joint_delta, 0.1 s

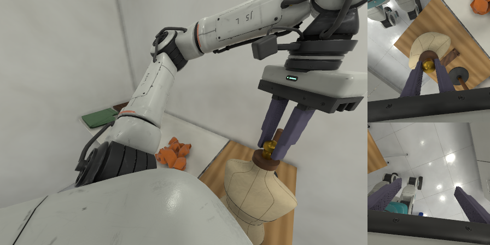R joints -15 130 44 111 134 -95 44, 345 -276 375, 0 0 -100, 0 -100 0, 128. L joints 139 48 -105 108 -52 102 52, 359 216 375, 0 0 -100, 13 99 0, 28. Torso joints 370. Base. Head 70 30. Camera 101 85 564, 29 81 -50, 94 -34 0

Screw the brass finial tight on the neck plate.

R500501500500500500500500 L475503530501490513373473 B500500500 E500500
